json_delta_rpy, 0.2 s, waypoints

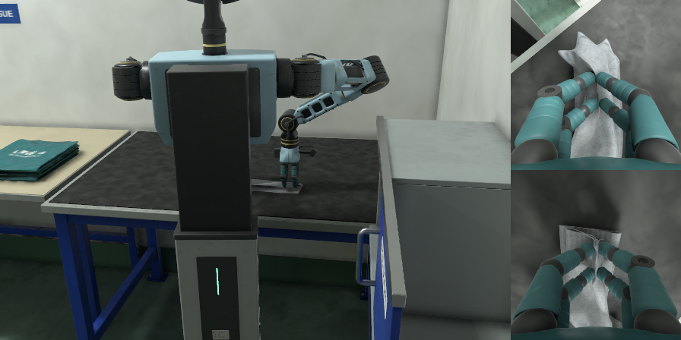R 336 -206 836, 0 0 -100, -99 13 0, 0, tips 19 -7 132, 19 9 132, -19 7 132, -19 -8 132. L 305 41 871, -32 43 -85, 77 63 3, 0, tips 19 7 132, 19 -9 132, -19 -3 131, -19 12 130. Base. Camera -1339 -157 1562, 93 4 -38, 3 -100 -2

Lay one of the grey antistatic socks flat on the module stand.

{"right": {"position": {"x": -1.6, "y": 8.3, "z": 0.0}, "rotation": {"roll": 0.0, "pitch": 0.1, "yaw": 0.7}, "thumb": {"thumb_x": 0.0, "thumb_y": 13.5, "thumb_z": -5.9}, "index": {"index_x": 0.0, "index_y": -20.2, "index_z": -9.8}, "middle": {"middle_x": 0.0, "middle_y": -19.0, "middle_z": -10.0}, "ring": {"ring_x": 0.0, "ring_y": 18.8, "ring_z": -9.4}}, "left": {"position": {"x": -0.3, "y": 10.0, "z": -25.0}, "rotation": {"roll": -3.6, "pitch": -2.8, "yaw": -10.6}, "thumb": {"thumb_x": -0.1, "thumb_y": -13.3, "thumb_z": -6.1}, "index": {"index_x": 0.0, "index_y": 20.1, "index_z": -10.1}, "middle": {"middle_x": 0.0, "middle_y": 15.2, "middle_z": -8.7}, "ring": {"ring_x": 0.0, "ring_y": -14.9, "ring_z": -6.7}}, "base": {"forward": 0.3, "left": 0.2, "turn_left": 0.1}}
